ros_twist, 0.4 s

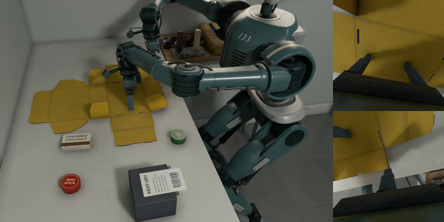R 379 -196 84, -7 0 -100, -2 -100 0, 0. L 501 -50 15, 1 0 -100, -2 -100 0, 94. Base. Camera 585 905 718, -19 -76 -62, -98 22 3

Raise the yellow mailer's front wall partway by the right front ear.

right_twist: {linear: {x: 0.125, y: -0.002, z: 0.011}, angular: {x: 0.00, y: 0.13, z: 0.00}}
right_gripper: {position: 0.000}
left_twist: {linear: {x: 0.000, y: -0.002, z: 0.000}, angular: {x: 0.00, y: 0.00, z: 0.00}}
left_gripper: {position: 0.095}
cmd_vel: {linear: {x: 0.000, y: 0.000}, angular: {z: 0.000}}
